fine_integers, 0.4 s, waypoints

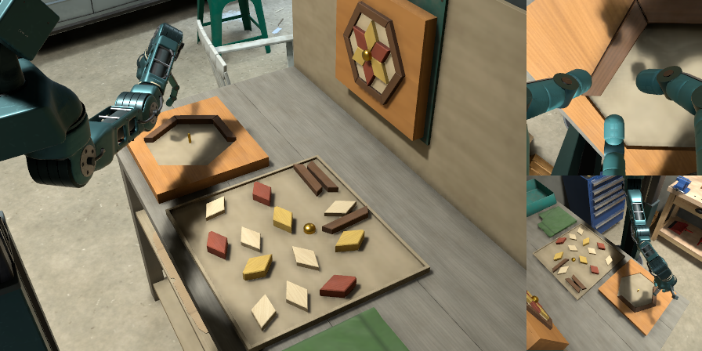R 402 524 127, -2 3 -100, 50 -86 -4, 42, tips 0 -29 152, 25 14 152, -25 15 153. Base. Camera 43 -1060 1098, 31 72 -62, 90 -43 -6
40185,52448,12726,-29970,-8122,230,4171,0,-2944,15217,2505,1446,15228,-2520,1455,15255,0,0,0

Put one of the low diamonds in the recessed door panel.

40218,52427,18677,-29969,-8125,227,4203,0,-2866,15201,2498,1427,15238,-2498,1427,15265,-2,0,1
